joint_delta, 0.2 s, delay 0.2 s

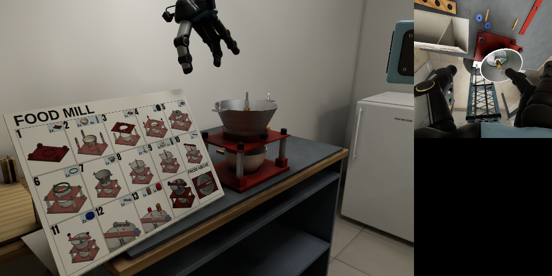R joints -32 35 -41 112 23 54 74, 609 -22 346, -19 -5 -98, -10 -99 7, 109, tips 0 -71 176, 30 125 157, 0 61 178, -30 125 157. Torso joints 686. Base. Camera 174 722 393, 47 -83 -29, -87 -50 0

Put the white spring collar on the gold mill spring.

R506536570418430496328471t500513500i500499501m500482495r500500500 B500500500
